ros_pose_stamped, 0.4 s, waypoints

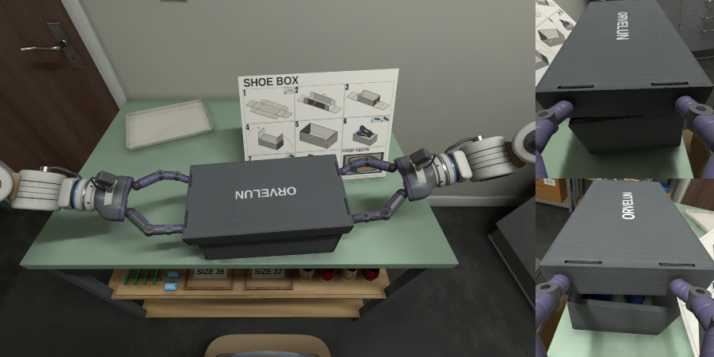R 405 -172 965, 1 91 -41, 99 5 15, 94, tips 0 -60 146, 0 50 146. L 387 182 948, 12 -94 -33, -99 -7 -15, 96, tips 0 56 145, 0 -57 146. Base. Head 0 50. Camera 98 0 1373, 64 0 -77, 0 -100 0
right_pose: {position: {x: 0.4049, y: -0.1719, z: 0.9651}, orientation: {x: -0.547, y: -0.636, z: -0.417, w: 0.349}}
right_gripper: {position: 0.0938}
right_thumb: {thumb_x: 0.0000, thumb_y: -0.0599, thumb_z: 0.1456}
right_index: {index_x: 0.0000, index_y: 0.0505, index_z: 0.1464}
left_pose: {position: {x: 0.3867, y: 0.1817, z: 0.9483}, orientation: {x: 0.566, y: -0.586, z: 0.464, w: 0.347}}
left_gripper: {position: 0.0960}
left_thumb: {thumb_x: 0.0000, thumb_y: 0.0557, thumb_z: 0.1455}
left_index: {index_x: 0.0000, index_y: -0.0569, index_z: 0.1462}
base: {forward: 0.0000, left: 0.0000, turn_left: 0.000}
head: {pan: 0.001, tilt: 0.871}

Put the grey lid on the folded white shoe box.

right_pose: {position: {x: 0.4099, y: -0.1719, z: 0.9351}, orientation: {x: -0.543, y: -0.640, z: -0.420, w: 0.346}}
right_gripper: {position: 0.0774}
right_thumb: {thumb_x: 0.0000, thumb_y: -0.0553, thumb_z: 0.1464}
right_index: {index_x: 0.0000, index_y: 0.0464, index_z: 0.1471}
left_pose: {position: {x: 0.3927, y: 0.1737, z: 0.9243}, orientation: {x: 0.573, y: -0.586, z: 0.449, w: 0.356}}
left_gripper: {position: 0.0811}
left_thumb: {thumb_x: 0.0000, thumb_y: 0.0538, thumb_z: 0.1463}
left_index: {index_x: 0.0000, index_y: -0.0530, index_z: 0.1475}
base: {forward: 0.0001, left: 0.0000, turn_left: 0.000}
